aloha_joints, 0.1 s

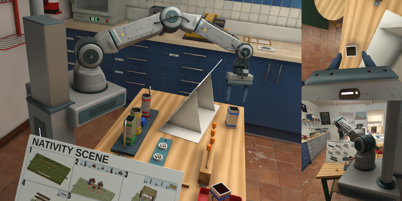R joints 34 63 -34 57 24 67 81, 482 -531 151, -10 -9 -99, -61 79 -1, 64. Torso joints 575. Base. Camera -737 -923 714, 73 52 -45, 61 -79 8
[0.599, 1.095, -0.585, 0.989, 0.411, 1.164, 1.422, 0.58, 0.575, 0.000, 0.000, 0.000]

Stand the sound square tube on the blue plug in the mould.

[0.600, 1.114, -0.579, 0.989, 0.416, 1.143, 1.424, 0.58, 0.575, 0.000, 0.000, 0.000]
